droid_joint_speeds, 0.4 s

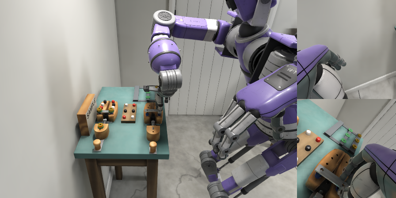R joints 131 3 -115 106 -84 101 8, 397 -26 72, 3 -1 -100, 5 -100 1, 11, tips 16 33 124, 23 60 125, 7 58 125, -10 42 56. L joints 130 120 -53 128 102 -92 21, 269 441 332, 0 0 -100, -98 -18 0, 96, tips 15 12 123, 21 -106 124, 4 -106 125, -13 -107 122. Torso joints 367. Base. Camera 438 709 573, 1 -85 -52, -100 -1 0

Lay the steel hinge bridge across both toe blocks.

[-0.02, -0.01, -0.01, -0.01, -0.02, 0.00, -0.10, 1.00, 0.000, 0.000, 0.000, 0.000, 0.000, 0.000, 0.000, 0.000, 0.000, 0.000, 0.000, 0.000, 0.00, 0.00, 0.00, 0.00, 0.00, 0.00, 0.00, 0.00, 0.000, 0.000, 0.000, 0.000, 0.000, 0.000, 0.000, 0.000, 0.000, 0.000, 0.000, 0.000, 0.000, 0.000, 0.000, 0.000]
